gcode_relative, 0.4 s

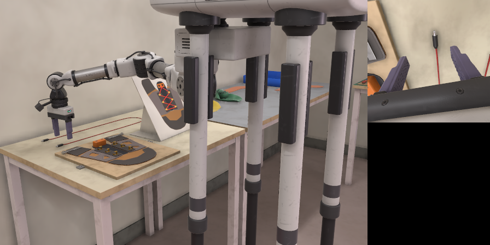R 858 104 52, 0 -1 -100, 100 10 0, 70. Base. Camera -482 922 516, 62 -74 -27, -77 -64 -2

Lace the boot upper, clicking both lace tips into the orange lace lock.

G91 G1 X8.4 Y6.3 Z-18.1 A0.0 B-0.1 C-3.8 S28.3
